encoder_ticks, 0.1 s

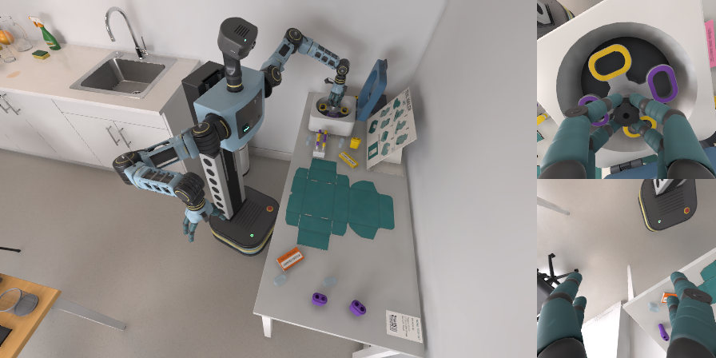R joints 99 128 -80 133 -83 106 115, 217 -470 272, 0 0 -100, 34 94 0, 112, tips 19 -66 131, 19 66 131, -19 66 131, -19 -66 131. L joints 36 107 -62 91 -75 66 67, 311 605 141, 0 -1 -100, 14 99 -1, 8, tips 19 11 130, 19 -13 130, -19 -13 131, -19 13 130. Torso joints 715. Base. Camera 637 -733 1094, -31 53 -79, 86 50 -1
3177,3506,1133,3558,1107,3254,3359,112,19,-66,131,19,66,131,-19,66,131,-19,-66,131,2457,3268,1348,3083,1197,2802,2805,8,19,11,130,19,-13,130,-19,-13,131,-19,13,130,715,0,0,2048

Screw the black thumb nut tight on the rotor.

3177,3506,1132,3558,1106,3254,3359,112,19,-66,131,19,66,131,-19,66,131,-19,-66,131,2467,3266,1345,3088,1183,2808,2440,0,19,2,126,19,4,122,-19,5,122,-19,-6,121,715,0,0,2048
